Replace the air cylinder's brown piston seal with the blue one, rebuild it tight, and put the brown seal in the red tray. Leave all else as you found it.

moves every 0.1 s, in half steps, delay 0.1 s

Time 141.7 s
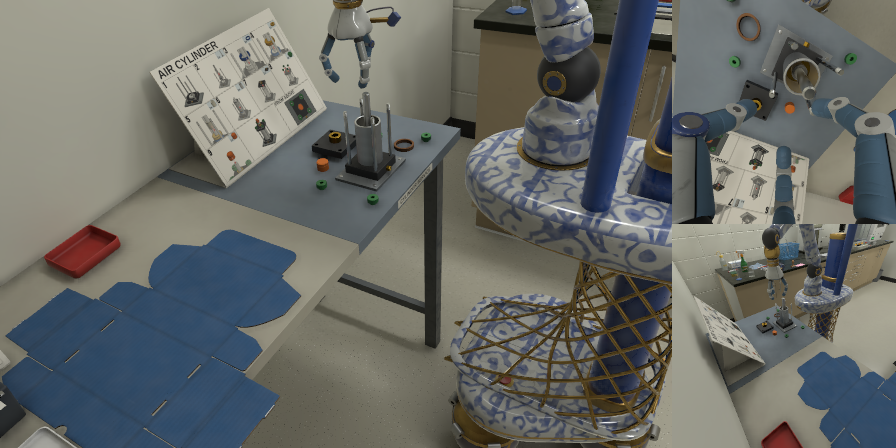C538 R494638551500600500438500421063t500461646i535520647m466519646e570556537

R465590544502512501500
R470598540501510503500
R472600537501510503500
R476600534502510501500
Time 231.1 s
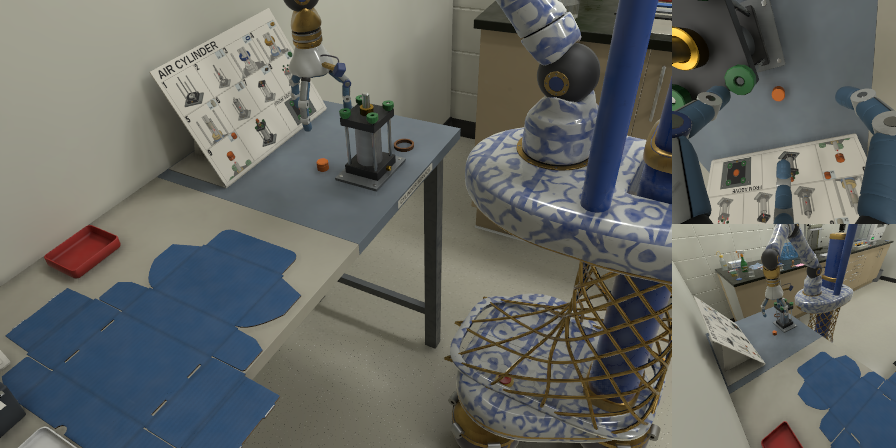C538 R476652539500600500403500477113t500434646i555532647m444531647e554568545

hold
R517498480e513490499
R526498459
R495498437
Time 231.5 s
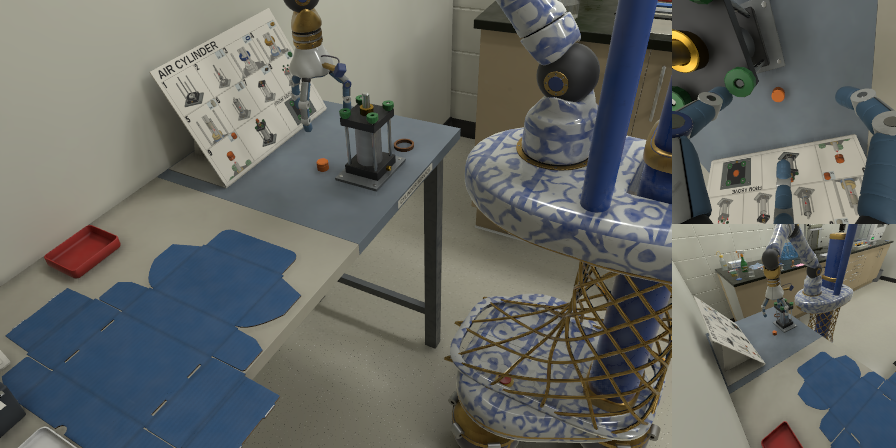C538 R477652538500600500403500477112t500436647i555532647m444531647e555567545

R454500431
R449502475
R476502534t500504501
R518498568t500501500
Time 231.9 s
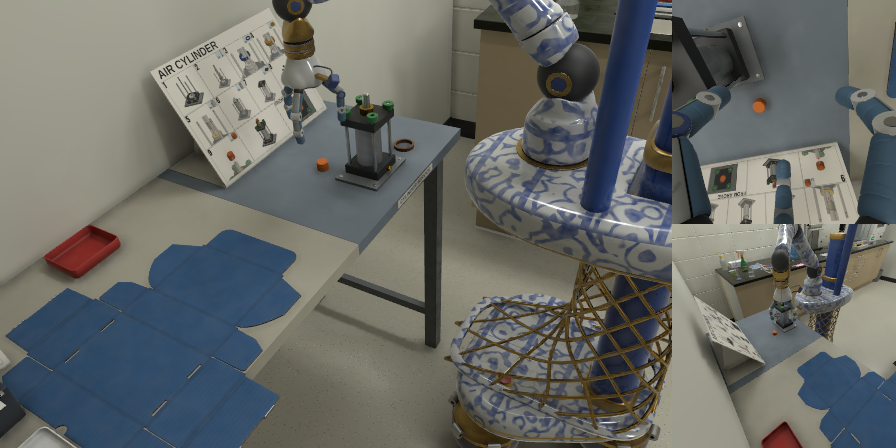C538 R472652529501600500403501477112t500436647i555532647m444531647e549570543

R544498568
R547500527t500489499
R528500470t500485499
R486500432t500495500
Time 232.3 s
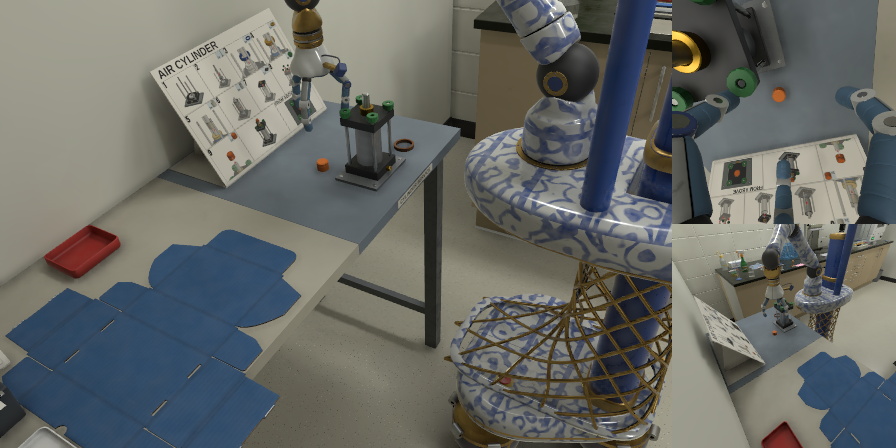C538 R478651538500600500403500478110t500439647i555532647m444531647e555566545

R456500432t500501500
R456500477t500508501
R478502531t500508501e485520519
R517500570t500502500
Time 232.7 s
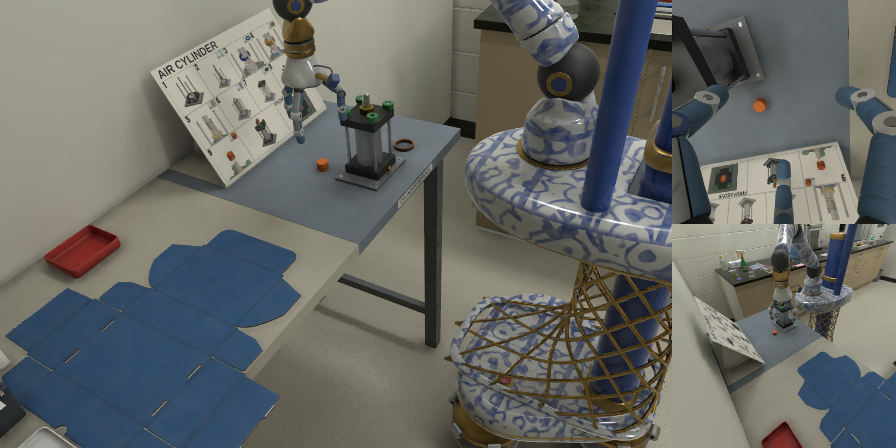C538 R472651529501600500403501477112t500435646i555532647m444531647e549570543

R545498571
R548500526t500489499
R528500468t500488499
R481500436t500497500
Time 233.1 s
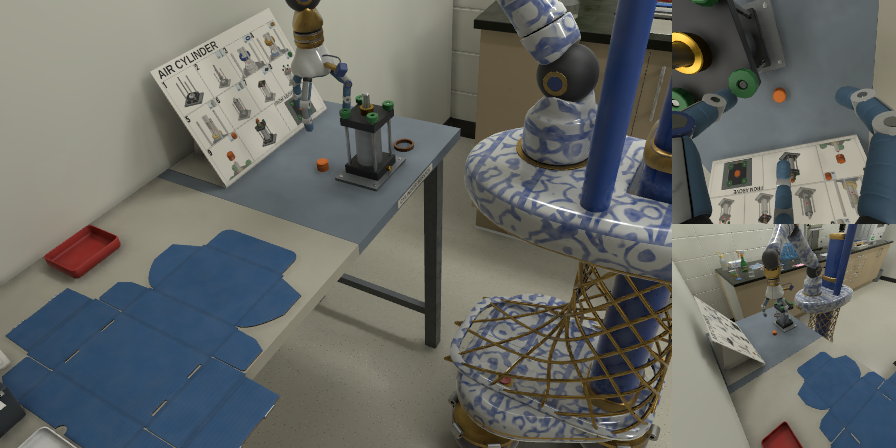C538 R478651538500600500403500477110t500438647i555532647m444531647e556567546

R458500436t500501500
R484500462t500509502
R526500493t500511502
R556496512t500503501
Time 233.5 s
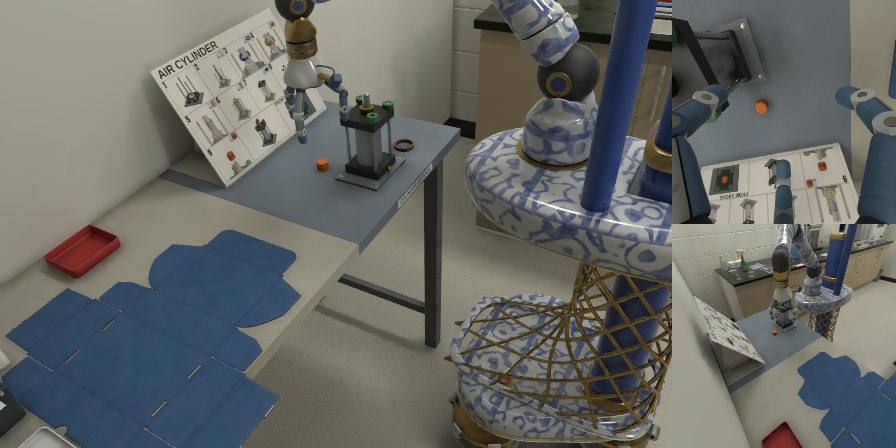C538 R475652527501600500403501477113t500434646i555532647m444531647e551568541

R562498514t500500499
R558500513t500498500
R551500509t500499500
R537500486
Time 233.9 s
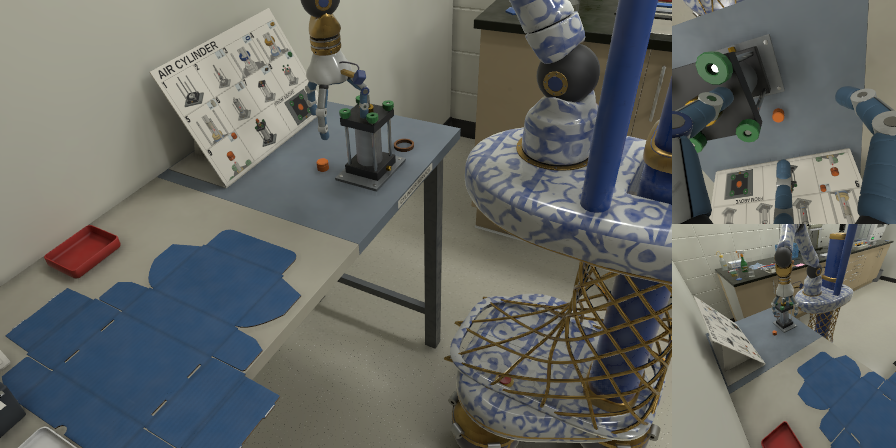C538 R487652529500600500403500477111t500437646i555532647m444531647e562561541

R521498459
R496498438
R476498433t500504500e468514494
R465500478t500509501
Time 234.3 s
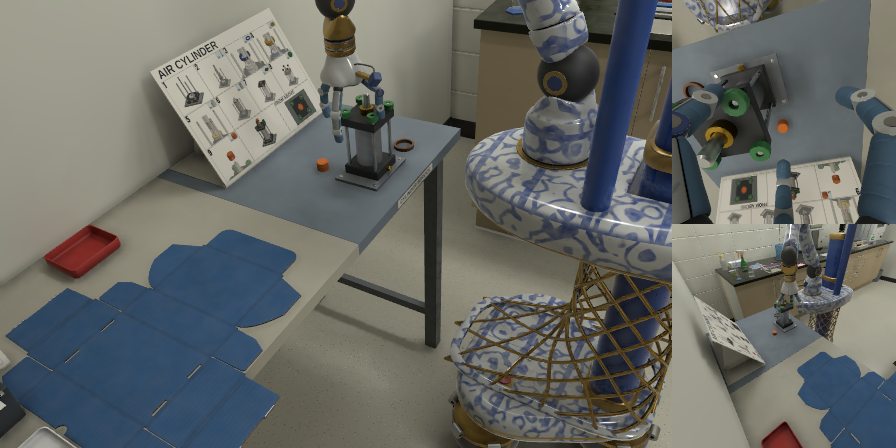C538 R492652523500600500403500477117t500429646i555532647m444531647e565558537

R473502535
R502500565t500501500
R524500570t500495500
R535502527t500488499
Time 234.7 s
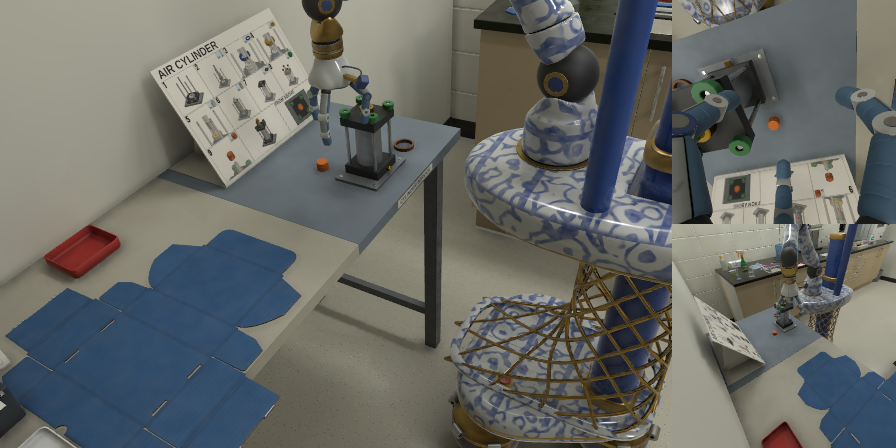C538 R488651527501600500402501478104t500447647i555532647m444531647e564560541

R528500468t500487499
R500500433t500497500
R476500433
R468498480t500509501
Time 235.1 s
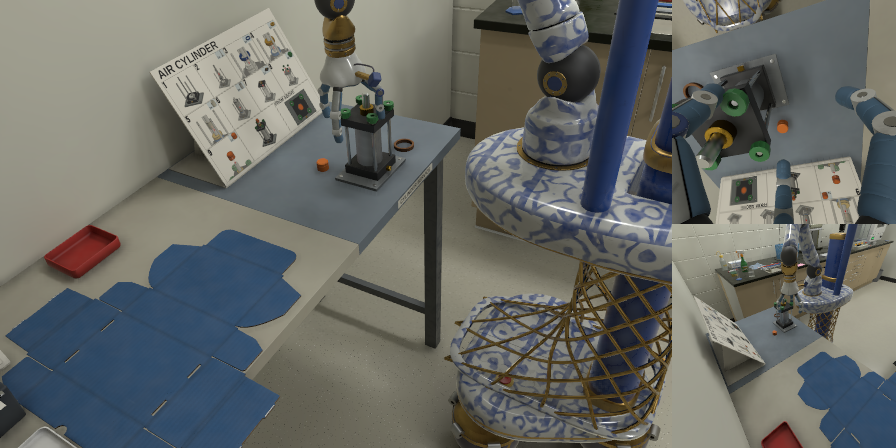C538 R492652523501600500403501477117t500428645i555532647m444531647e565558538

R476500534
R502500565t500502500
R522502573
R535502527t500488500
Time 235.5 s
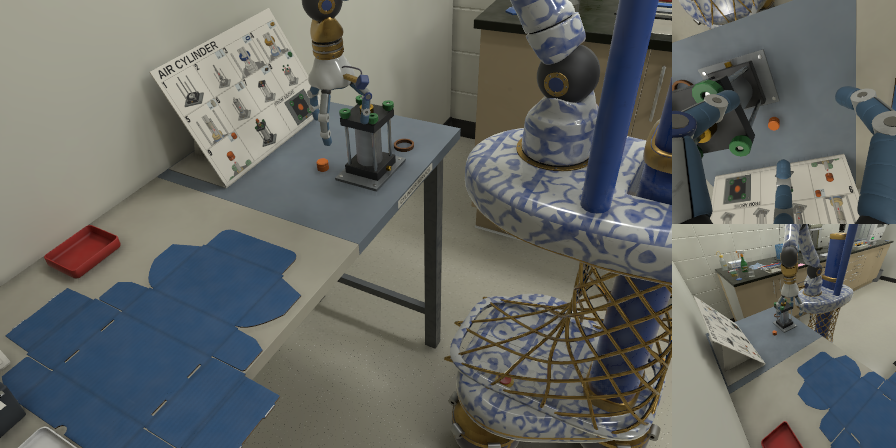C538 R487651525501600500402501478105t500446647i555532647m444531647e562560539

R529498466t500489499
R500498433t500497500
R476500433t500503500
R468500480t500508501e470516510
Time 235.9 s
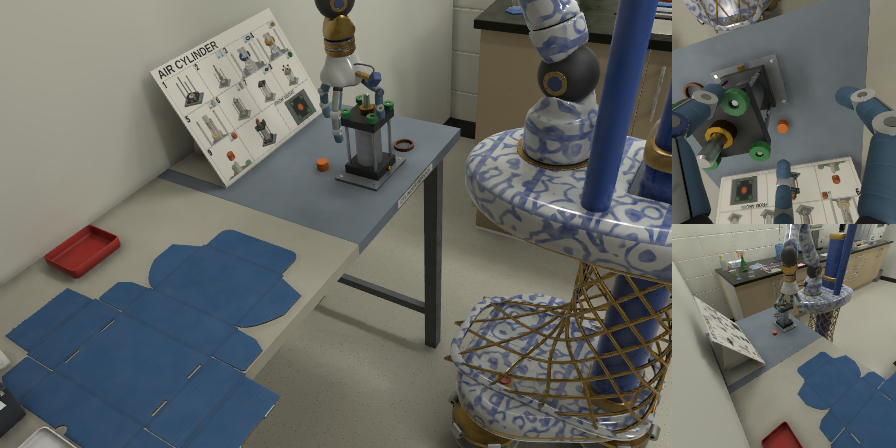C538 R492652523500600500403501477117t500428645i555532647m444531647e565558537

R476500534t500506501
R500500567t500502500
R522502573
R536502525t500489499
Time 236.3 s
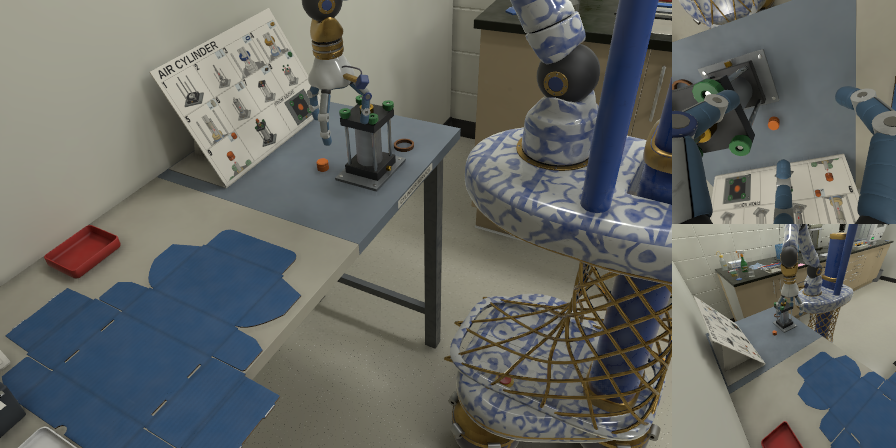C538 R488651527500600500402501478104t500447647i555532647m444531647e563560541

R529498466t500489499
R500500433t500497500
R475500432
R467500477t500508502
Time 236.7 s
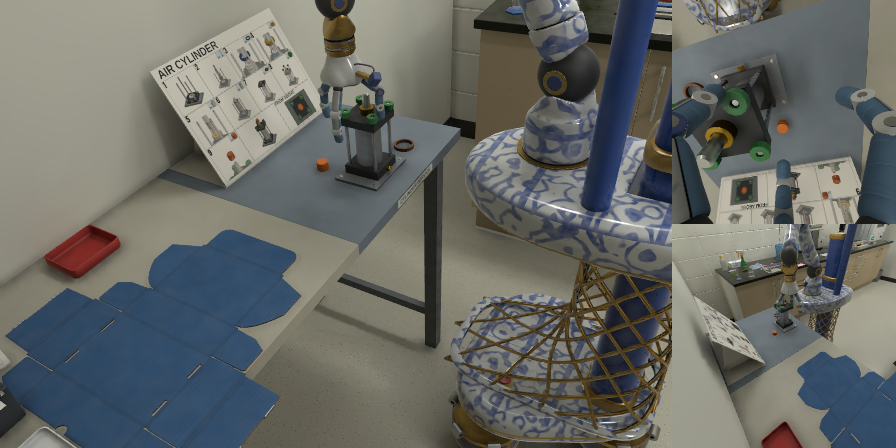C538 R492652523501600500403501477117t500428645i555532647m444531647e565558538

R477500533t500507501
R503500563t500502500
R523500569
R526502545t500488499
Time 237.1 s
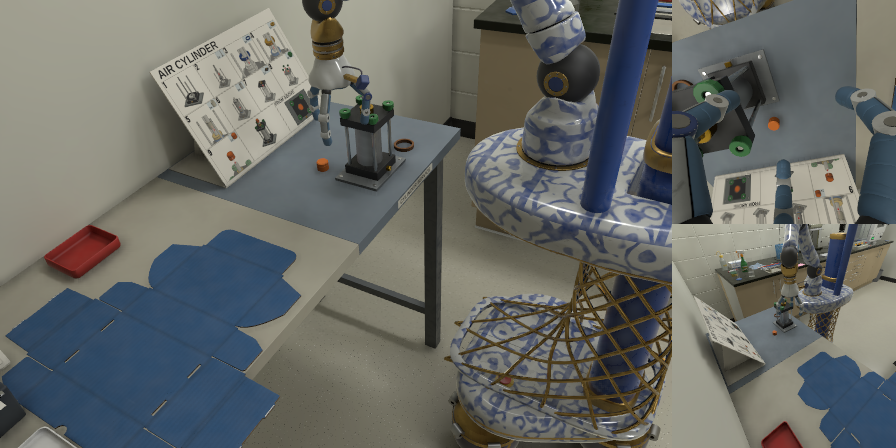C538 R488651526500600500402500478104t500448647i555532647m444531647e563560540

Rt500485499
Rt500496500
Rt500501500
R504498498
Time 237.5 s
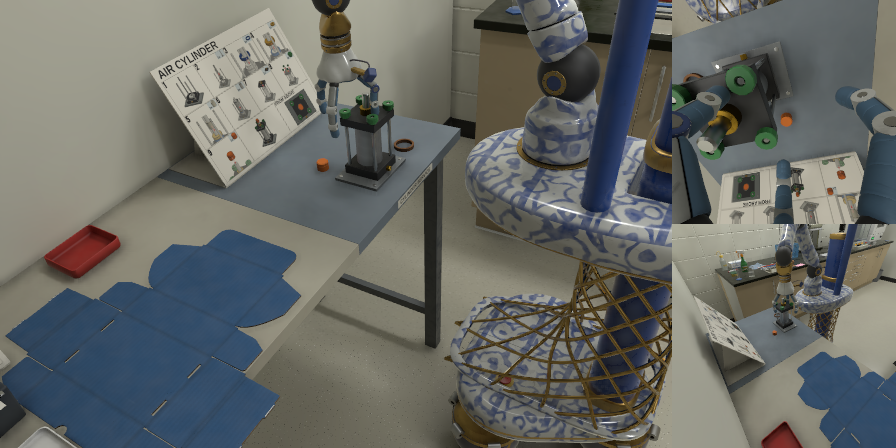C538 R491652530501600500403501477113t500434646i555532647m444531647e565559540

R517498480
R523498460
R494500439
R455500433e452524498
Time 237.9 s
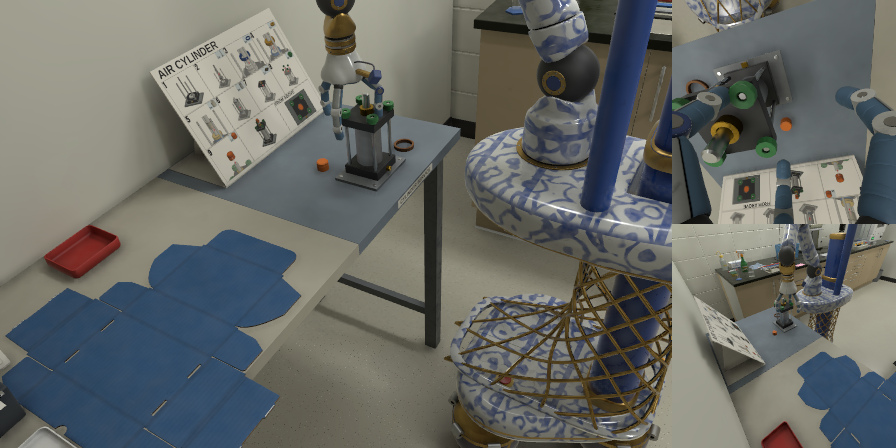C538 R494652526500600500403500477112t500435646i555532647m444531647e567557538

R451500476t500505501
R476500534t500505501
R518498568t500501500
R543500570
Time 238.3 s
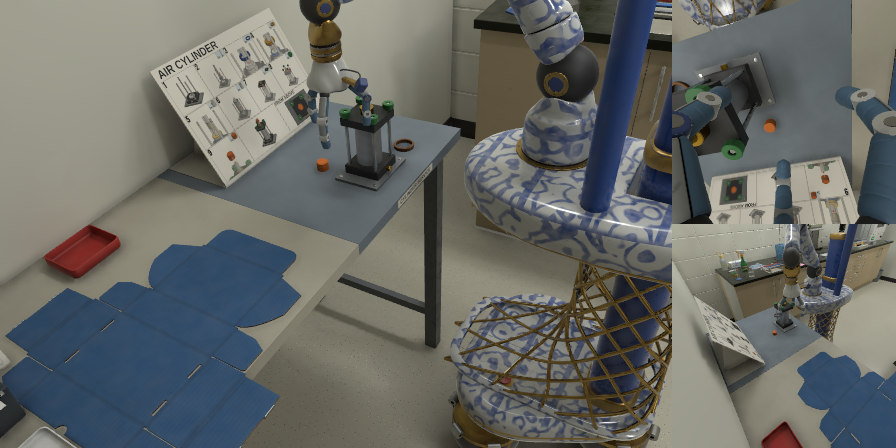C538 R486651523501600500403501477108t500441647i555532647m444531647e562561540

R546502524t500489500
R528500468t500486499
R485500431t500497500
R456500432
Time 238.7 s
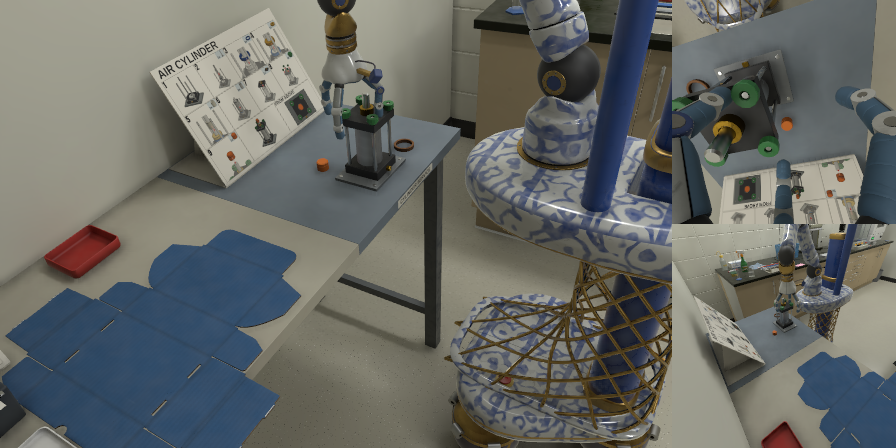C538 R493652526500600500403500477113t500434647i555532647m444531647e567558539

R456500477t500509501
R475500529
R492498535t500502500
Rt500499500
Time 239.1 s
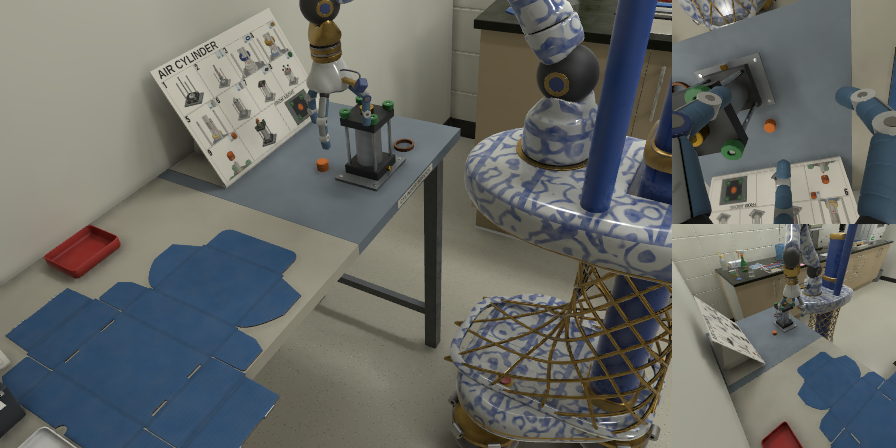C538 R486651522501600500403501477110t500438647i555532647m444531647e560562539

R501500503t500497500
Rt500497500
R506500506t500501500i497499500m502500500
R528500530t500506500i492496500m507497500
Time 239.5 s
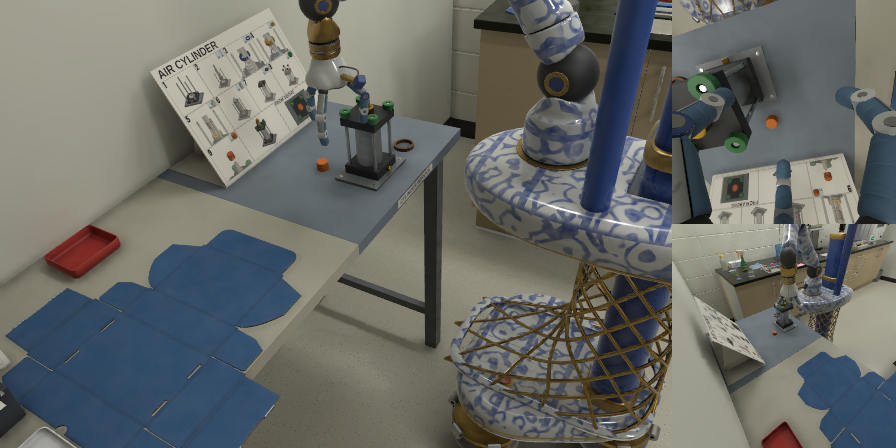C538 R485651523501600500403501477110t500438647i555532647m444531647e560562539

R549498553t500510500i489494500m510495500e547480511
R543480541500496500500i489494500m510494500
R522464514500490500500t500499500i489494500m510494500
R510460499500478500500t500502500i490494500m510494500
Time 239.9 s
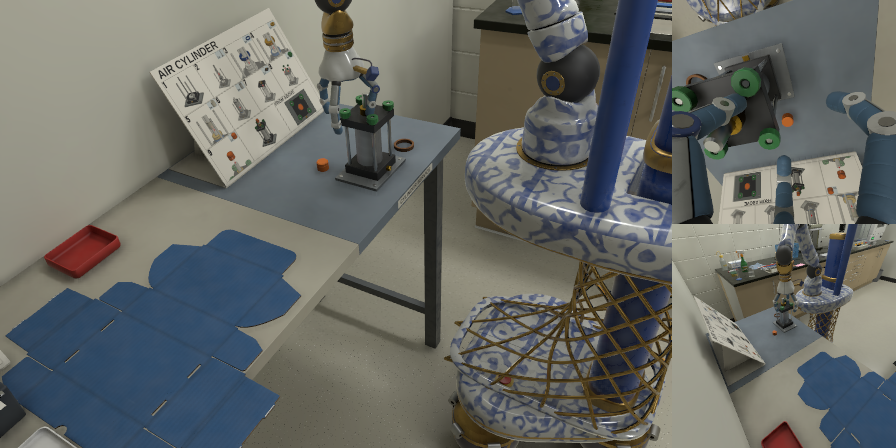C538 R493649531500600500403500475087t500449647i544526647m454526647e569557540

R511464498498470499500t500504500i490494500m510494500
R515472498498466499500t500508500i490494500m510494500
R515482495500464500500t500512500i490494500m511494500
R517488496500464500500t500512500i490494500m511494500
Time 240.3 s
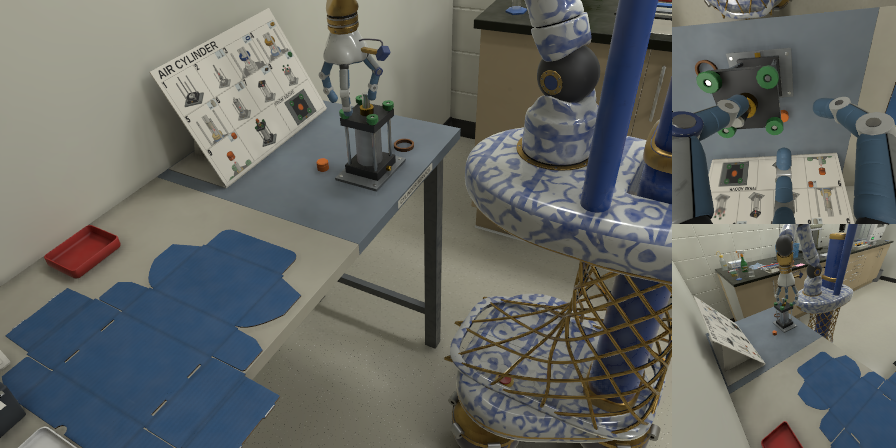C538 R496642530500600500411500454065t500456647i533519647m466520647e573555538

R515490498500464500500t500512500i490494500m511494500
R517494496500462500500t500513500i496497500m505497500
R515496495501462498500t500506500i496498500m505497500
R515500498501464498500t500506500
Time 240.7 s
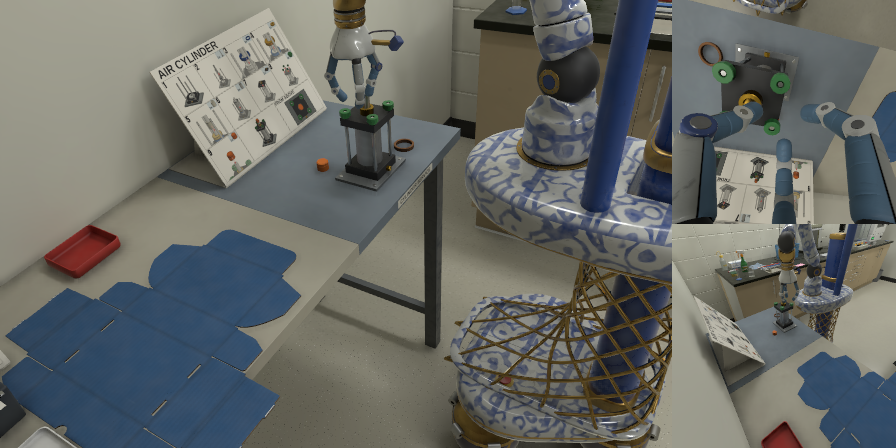C538 R499640529500600500425500434041t500469647i523513647m476514647e576554537

R515502498498464499500t500503498i495497498m505497498
R517504496498464499500t500509497i489493496m511493495
R515506495500464500500t500501500i500500501m499500500e511498505
R515510495500464500500i503502501m497502501e510498506
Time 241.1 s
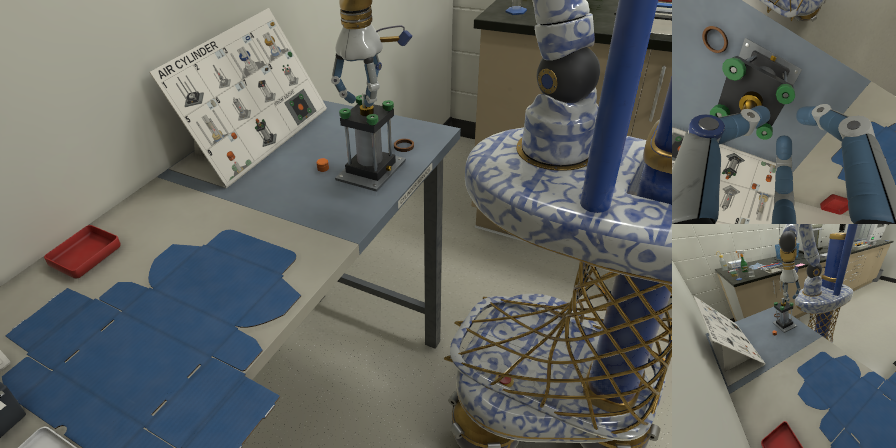C538 R502641528501600500449500414023t500478645i516509644m484509644e579553537

R515516498500466500500e507500507
R513522499500472500500
R509524496500480500500
R504514498
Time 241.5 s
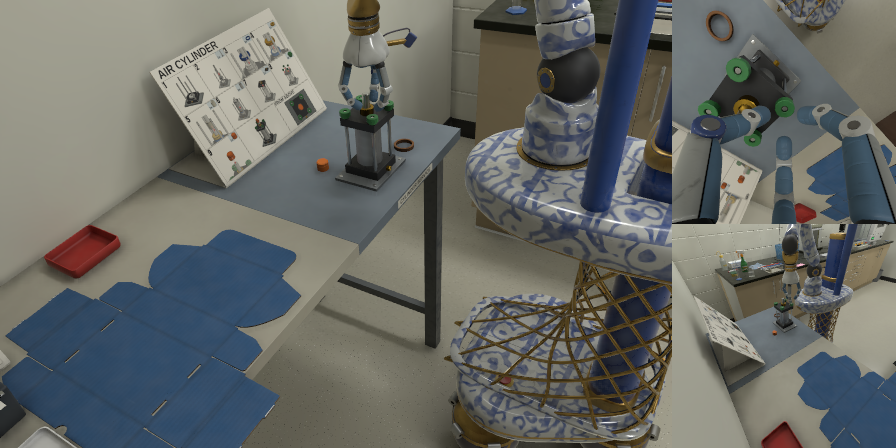C538 R505644528501600500468501405032t500476646i521512646m479512646e580553539

hold
R500500500
hold
R500502500
R500512500
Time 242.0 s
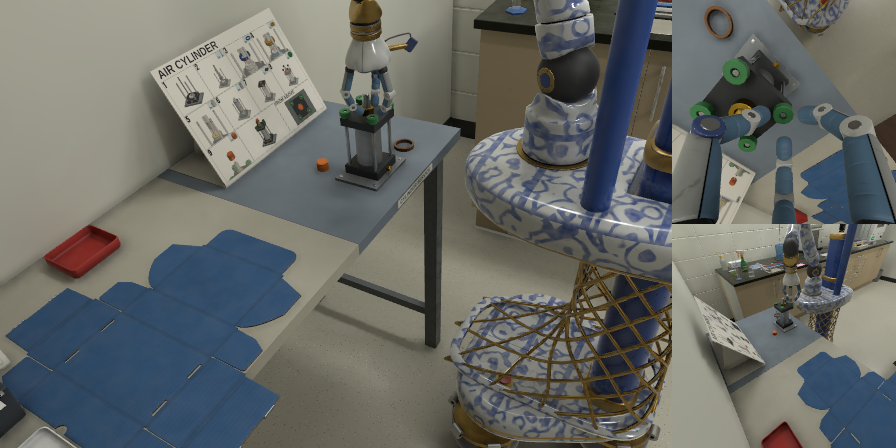C538 R506646528500600501472501404033t500476646i521512646m479512646e580554539

R500522500
R499526502
R502526501
R502516501
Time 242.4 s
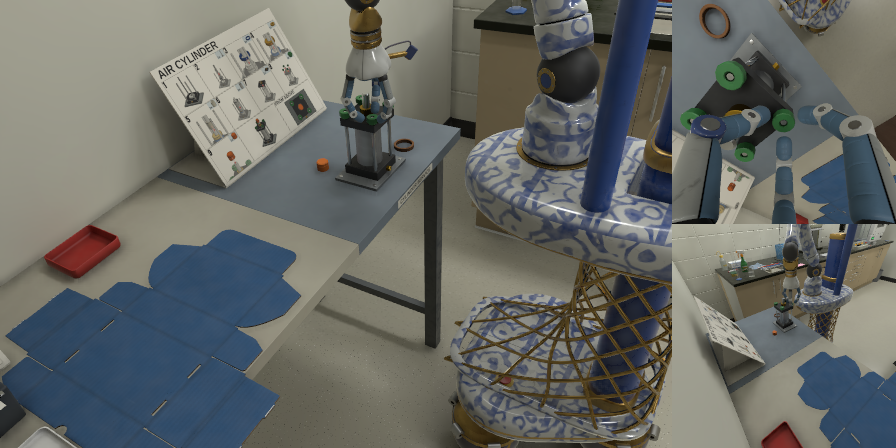C538 R505651528501600500472501404033t500476646i521512646m479512646e578555541

hold
hold
Rt500503500i498499500m501499500
Rt500505500i497498500m503498500
hold
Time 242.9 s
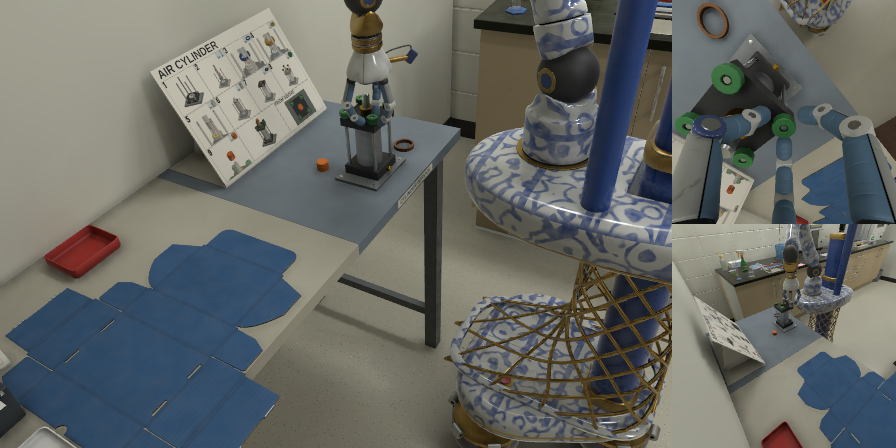C538 R506652528500600500472501404029t500478647i520511646m480512646e577555541

Rt500505500i496498500m503498500
Rt500505500m503498500
Rt500505500i496498500m503498500
Rt500499500m501499501
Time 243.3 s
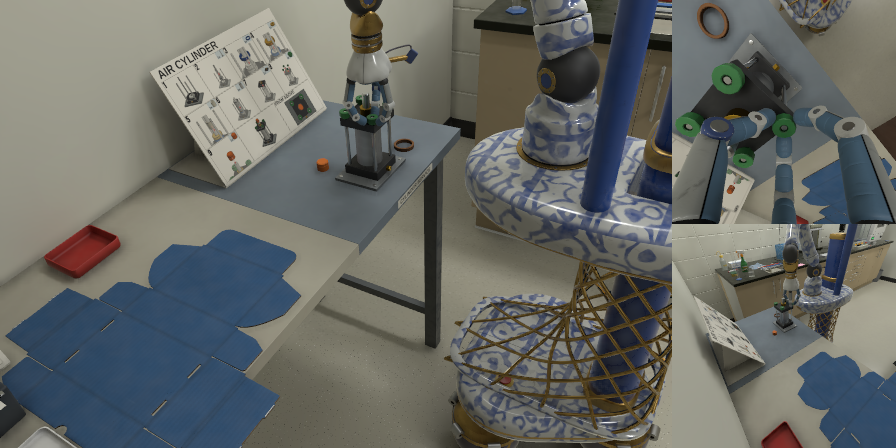C538 R506652528500600501472501404022t500482647i517510646m483510646e577555541

Ri499499500m499500500
Rt500512495i489493494m513493494
Rt500522489i478487486m524486485
R500500500498502499500t500522489i477487485m524486485
R501498498500514500500t500521489i476486484m524486484
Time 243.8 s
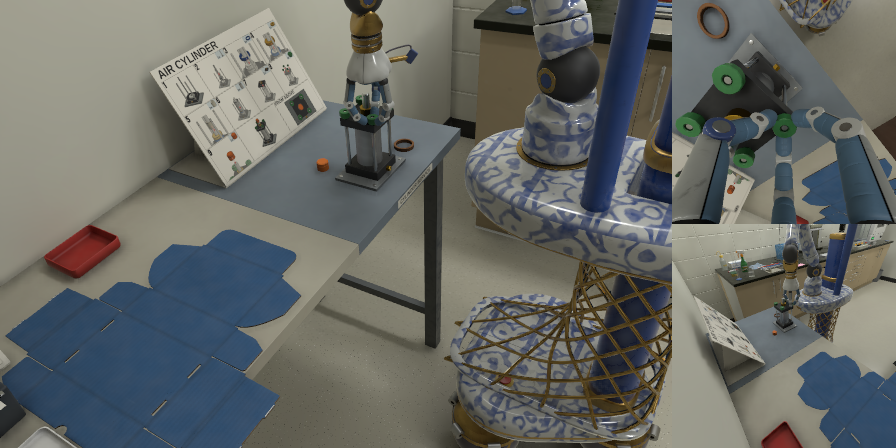C538 R506652528501600500472500404018t500484646i515509646m485508646e577555542

R501498498500528500500t500523487i473484481m527485481
R499498497500534500500t500522488i474485482m525486483
R499498497500536500500t500523486i473485480m526485481
R501498498500536500500t500525485i469484477m528483479
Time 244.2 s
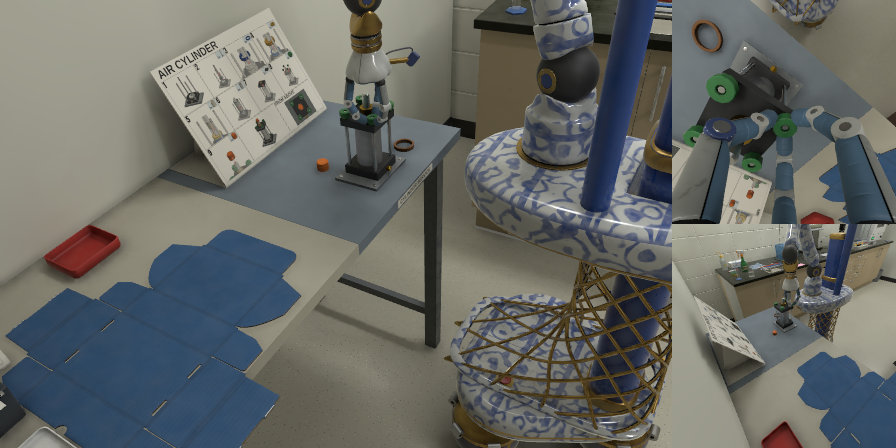C538 R505652528501600500453500411017t500484646i516508646m486509646e577554540

R501498498500536500500t500526483i468484475m529482477
R501498498500538500500
R499498497500538500500t500526484
R499498497500536500500i468484476
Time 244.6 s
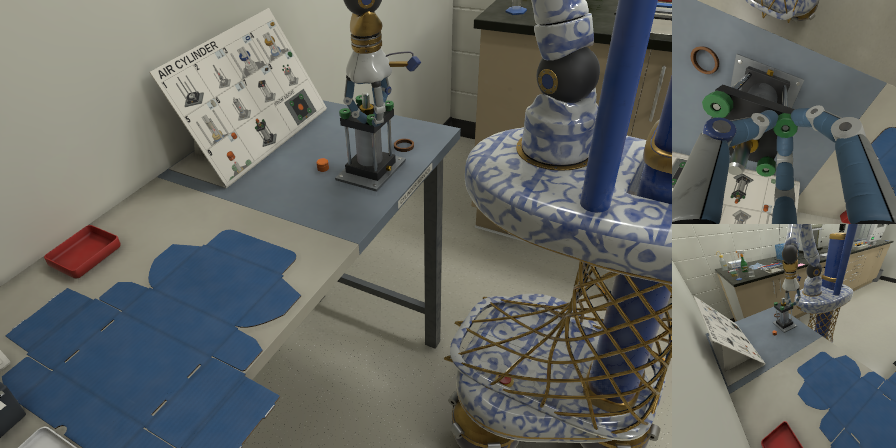C538 R506652528501600500431501427017t500485646i515508646m486509646e577554538

R499498497500536500500
R499498497500536500500
R499498497500536500500
R499498497502538501500
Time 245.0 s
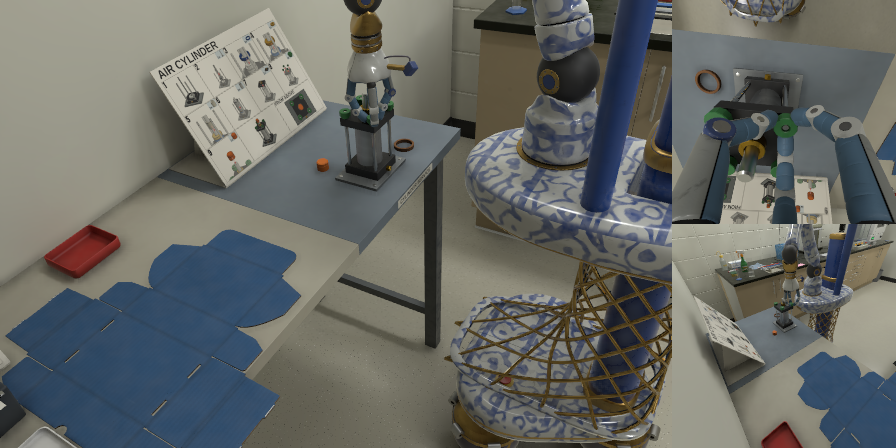C538 R506652528501600500415501448017t500485646i516507646m487510645e577553536

R499498497502538501500i466486475m527480478
R499498497500536500500
R498498499500534500500i466489476m526477478
R498498499500522500500t501525484i466491476m525476477
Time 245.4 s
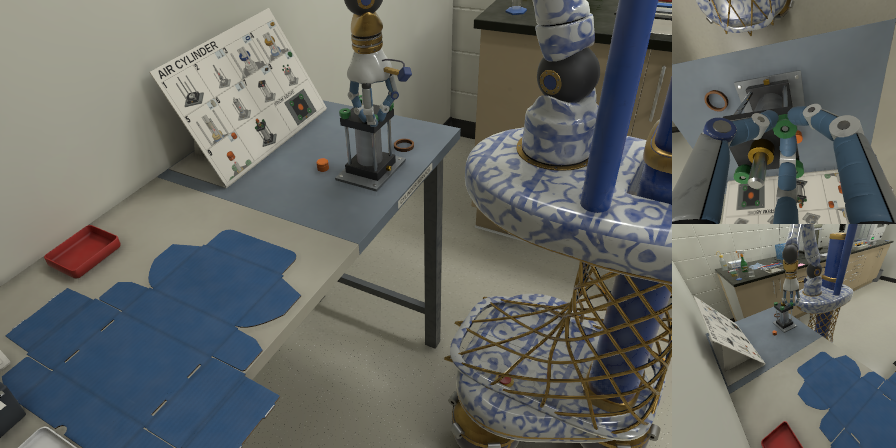C538 R506653528501600500403501476016t500485646i516503645m488513645e577553533

hold
Rt501525484i465493476m524474477
hold
Rt501519489i472492482m522481483
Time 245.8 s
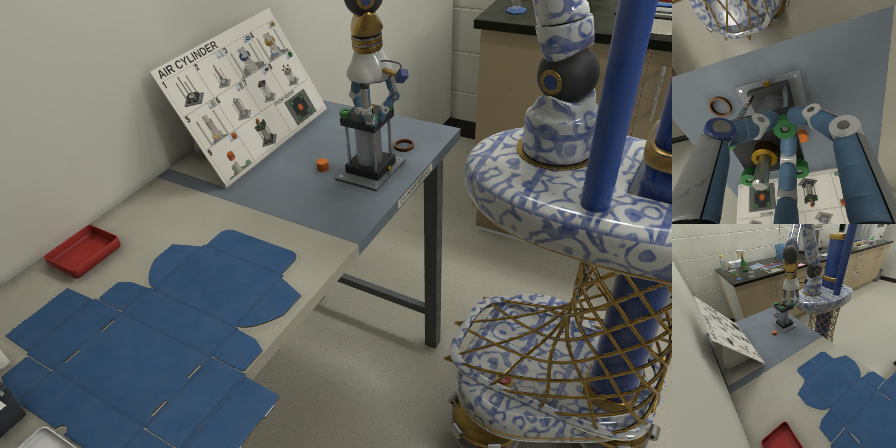C538 R506652528501600500402501479018t500484646i517503645m488514645e577553533

Rt500507497i490498496m507492496
Rt500499500i501500500m499500500
Rt500499500i501501500m499500500
Rt500499500i501501500m498501500
Rt500499499i501502499
Rt500496499i503504500m496501500
Rt500494500i503506501m494499501
Ri502506502m495498501
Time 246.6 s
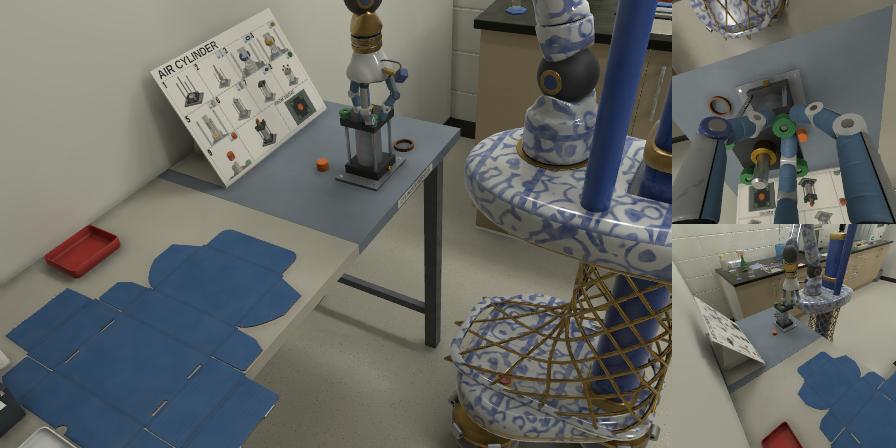C538 R506652528501600500402501479025t500480646i520506645m485515646e577553533

Rm496498501
R500500500500494500500i500503500
R500500500500460500500
R500500500499424502500i500501500e501504522
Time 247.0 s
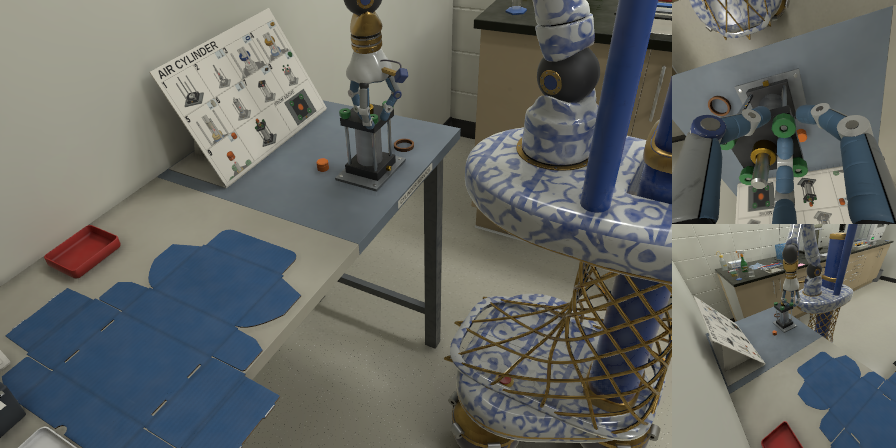C538 R506652528501600500404501473031t500476646i521511646m480513647e577553534

R501498503499408502500
R501498503500404500500
R501500498500404500500m499499500
R498500499500410500500
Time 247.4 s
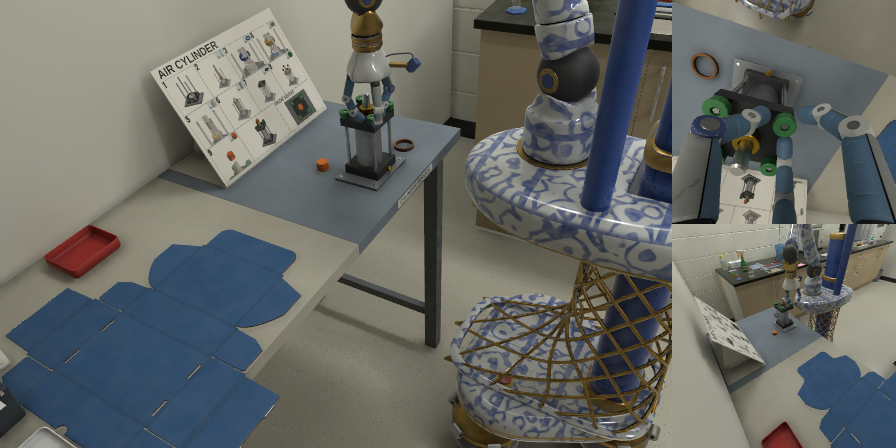C538 R506652528500600500435500424032t500476646i521512647m480513647e577554538

R500500500500444500500
R500500500500480500500
hold
hold
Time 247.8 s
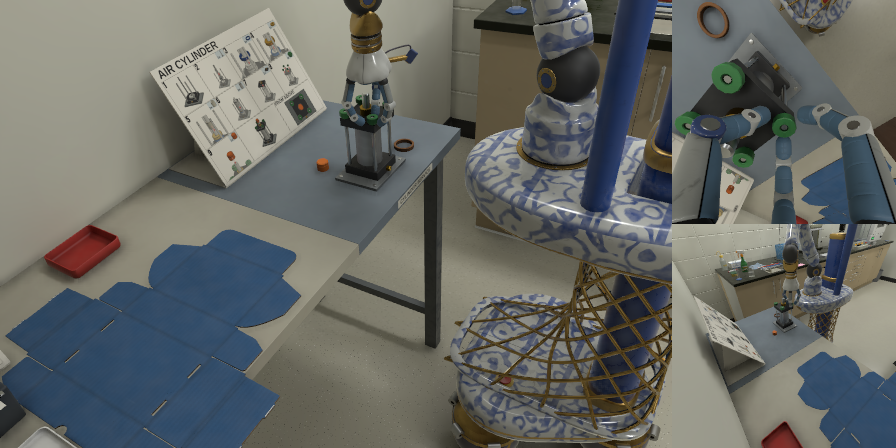C538 R505652528500600501473501404032t500476646i521512647m479512647e577555541

Rt500502500i497499500m503499500
Rt500504500i496498500m505498500
Ri496498500
Rt500504500i496497500m505497500
Rt500504500i496497500m505497500
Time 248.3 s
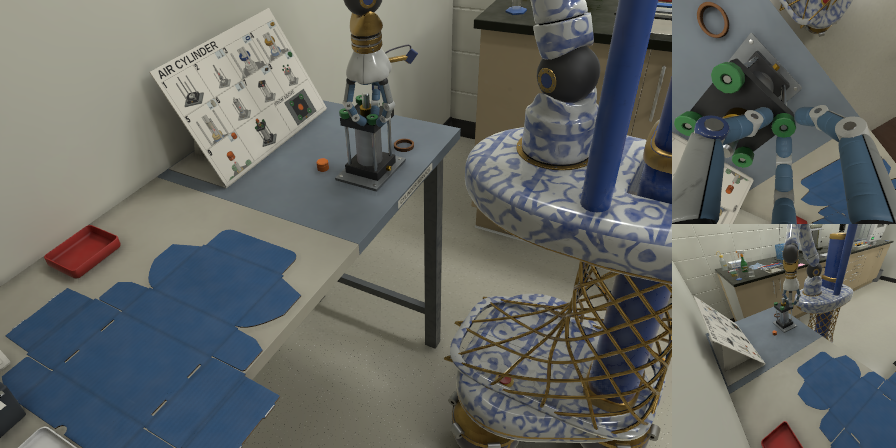C538 R505652528500600501473501404025t500479646i518510647m483510647e577555541

Rt500504501i495497500m503498500
Rt500504498i494497497m507496496
Rt500514492i481490488m520488487
Rt500523486i471484478m530483477
Rt500518490i477487484m525486483
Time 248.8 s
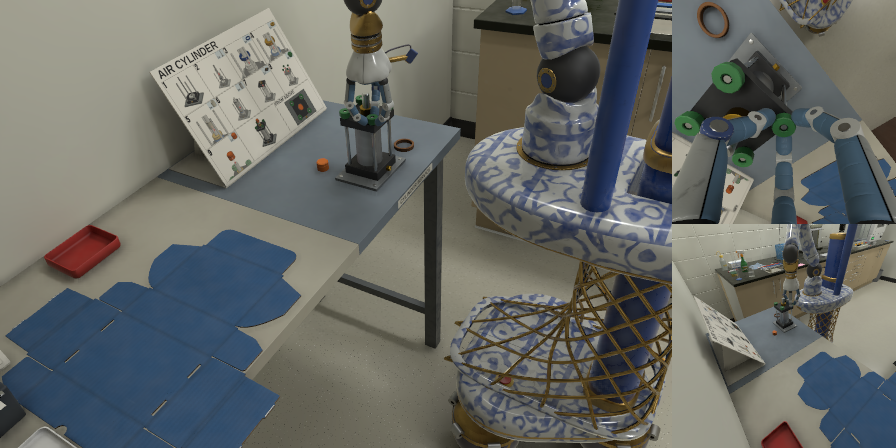C538 R505652528501600501473501404018t500482646i515508646m485508647e577555541

R500498500500502500500
R500498500500516500500t500517491m524487484
R500498500500530500500i477488485
R500498500500534500500
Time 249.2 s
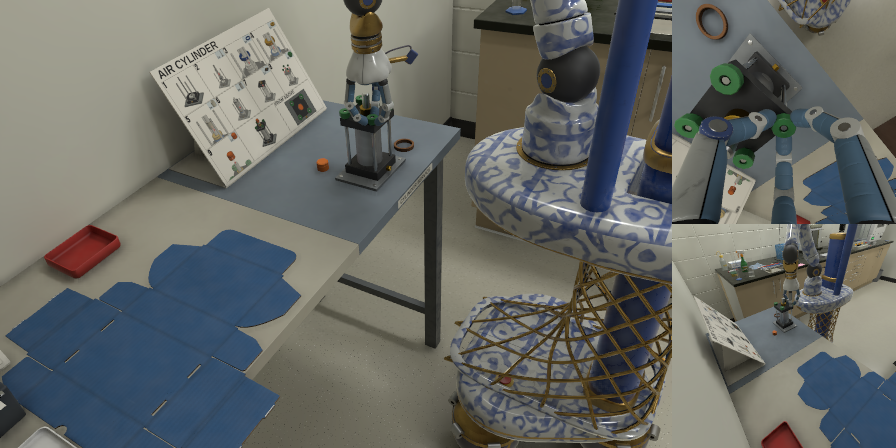C538 R506653528501600500465500406017t500483646i515507646m486509646e577554540

R500498500500536500500
R500498500500536500500i475491485m522484484
R502498501500536500500t500518490i473492483m522482483
R502498501500536500500t500521488i469492480m524479480
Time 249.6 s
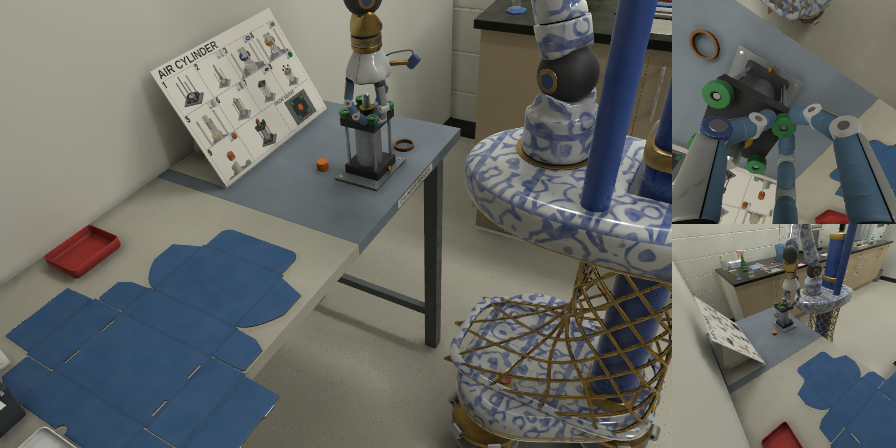C538 R505653528500600500442500419017t500483645i517504646m488511646e577554538

R501496498500536500500t500522487i466491477m526477477
R500496500500538500500t500523486i465491476m527476476
R500498500500536500500m527475475
R500496500500526500500i464492475
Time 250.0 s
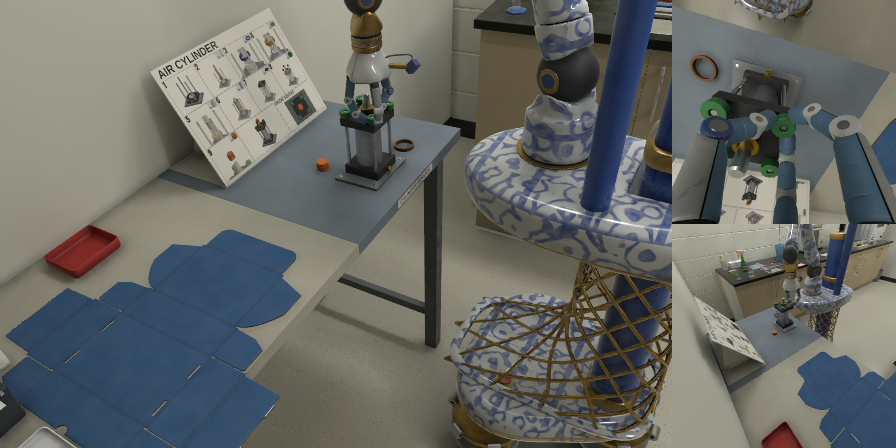C538 R505653528500600500424500435017t500484645i516504646m489511646e577553536

R501496498500518500500m526474476
R501496498500514500500i463494475
R500496500500512500500m525473475
R500496500501512498500
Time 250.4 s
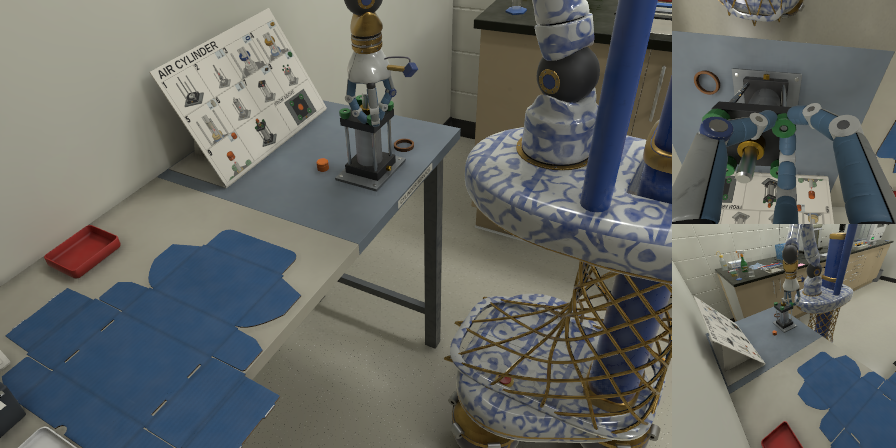C538 R505653528500600500415500448017t500484645i516504645m489511646e577553535

R500496500501514498500i463495476m525472475
R500496500500514500500
R500496500500512500500
R500496500500512500500t501523487i462496476m525472475
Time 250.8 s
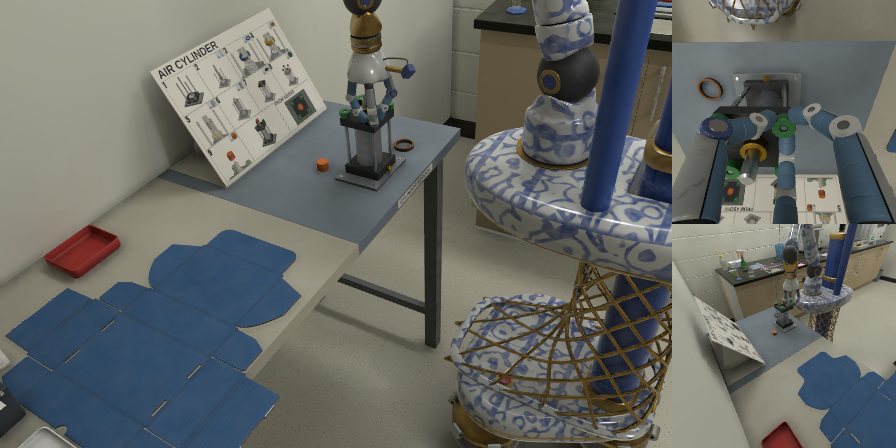C538 R505653528501600500411501455017t500484645i516504645m488511646e577553534

R500496500500514500500
R500496500500514500500
R500498500500514500500t501523486i462497475m525471474
R502498501500514500500
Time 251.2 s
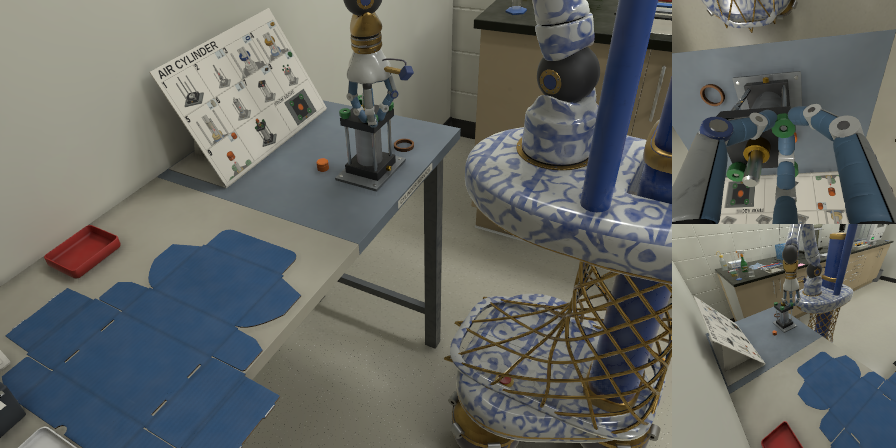C538 R505653528501600500407501463017t500484645i516504645m488510646e577553534

R502496501500514500500
R500496500500514500500t501523486i462497475m525470474
R500498500500514500500
R500498500500514500500
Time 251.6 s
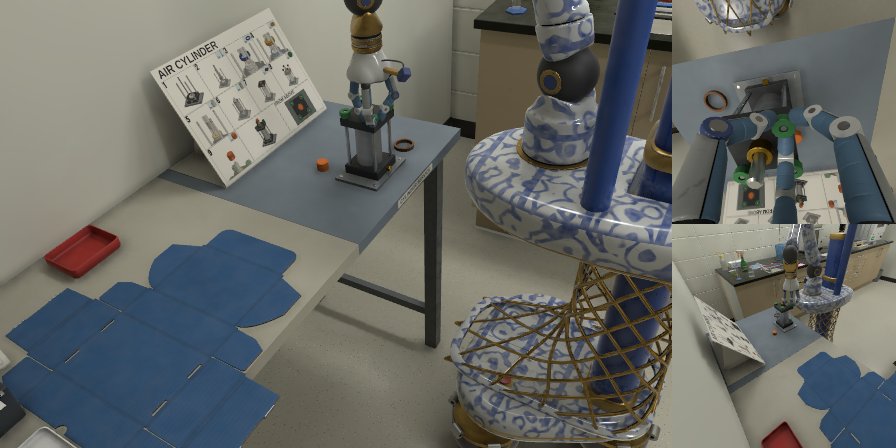C538 R505653528500600500404500471017t500484645i515505645m487510646e577552533

R500500500500496500500
Rt501523487i462497476
hold
hold
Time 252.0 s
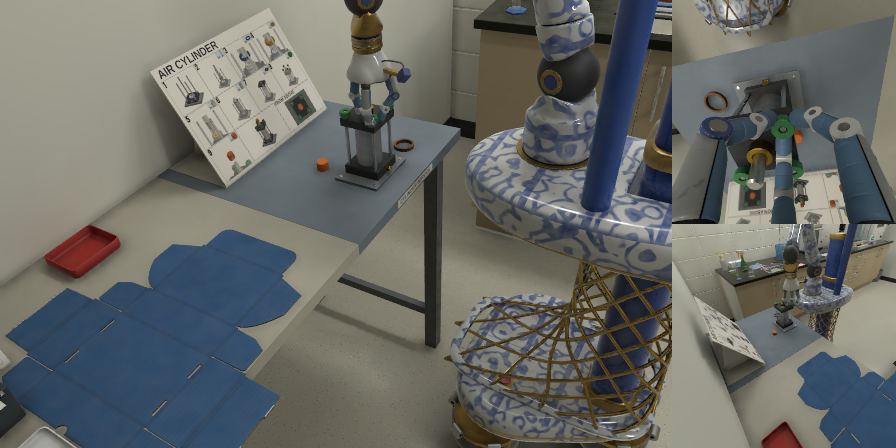C538 R506653527500600500404500471017t500483645i513507645m485508646e577552533

hold
Rt501512494i480497490m517487490
Rt500500499i500499500m501500500
Rt500499500i501500500m500501500
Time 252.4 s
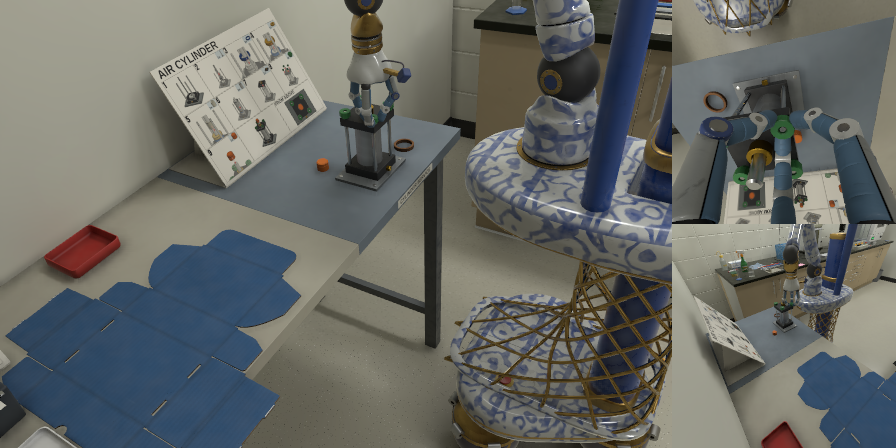C538 R506653527500600500404500471017t500483645i513507646m484509647e577552533

R501500503t500499500i501501500m499500500
Rt500499500m498500500
Rt500498500i501502500m497500500
Rt500496499i502503499m496501499
